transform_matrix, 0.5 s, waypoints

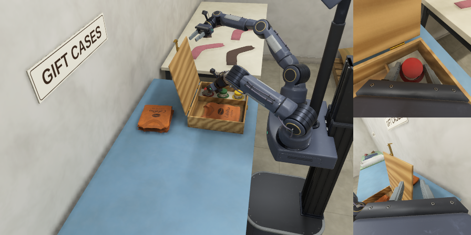R 661 -377 353, 51 81 -30, 82 -56 -12, 43. L 551 -275 54, 58 -41 -70, -57 -82 0, 62. Base. Camera 276 1348 1113, 23 -76 -61, -97 -26 -5
right matrix: 0.265 0.817 0.512 0.661 0.181 -0.564 0.806 -0.377 0.947 -0.121 -0.297 0.353; gripper: 0.043
left matrix: 0.579 -0.574 0.579 0.551 -0.402 -0.819 -0.410 -0.275 0.710 0.005 -0.705 0.054; gripper: 0.062
base: 0.000 0.000 0.000

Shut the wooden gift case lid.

left matrix: 0.598 -0.545 0.587 0.527 -0.379 -0.839 -0.391 -0.254 0.706 0.011 -0.708 0.111
